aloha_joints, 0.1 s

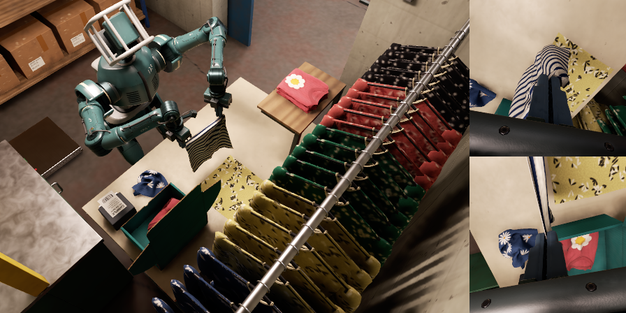R joints 107 27 -79 83 101 -105 -32, 499 -106 318, 9 6 -99, 100 1 10, 2. L joints 132 24 -117 82 125 -85 158, 499 118 316, 8 -2 -100, 94 33 7, 2. Torso joints 353. Base. Camera 1176 -590 1501, -34 42 -84, 75 66 3
[2.300, 0.417, -2.042, 1.434, 2.190, -1.486, 2.757, 0.02, 1.868, 0.466, -1.374, 1.440, 1.754, -1.824, -0.558, 0.01, 0.353, 0.000, 0.000, 0.000]

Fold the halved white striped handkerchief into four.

[2.272, 0.403, -2.036, 1.416, 2.163, -1.491, 2.661, 0.00, 1.901, 0.458, -1.452, 1.423, 1.771, -1.791, -0.565, 0.00, 0.353, 0.000, 0.000, 0.000]
